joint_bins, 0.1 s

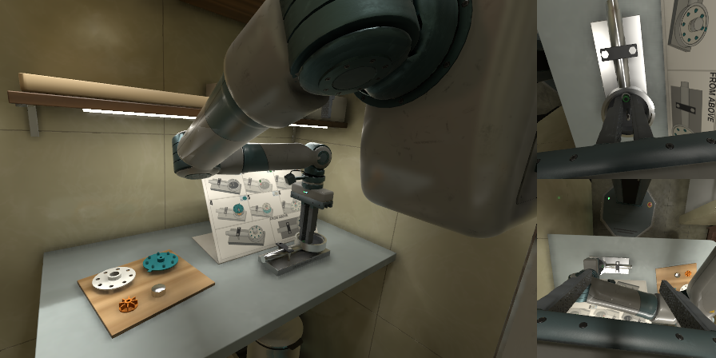R joints 136 10 -102 121 131 -68 98, 356 37 433, -1 -1 -100, 1 100 -1, 128. L joints 65 5 -92 106 65 -92 16, 433 -90 60, 0 0 -100, 99 10 0, 15. Torso joints 836. Base. Camera -113 429 406, 81 -54 -22, -54 -84 8

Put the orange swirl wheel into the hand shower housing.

128 128 128 128 128 128 128 255 129 128 129 129 130 127 129 30 128 128 128 128
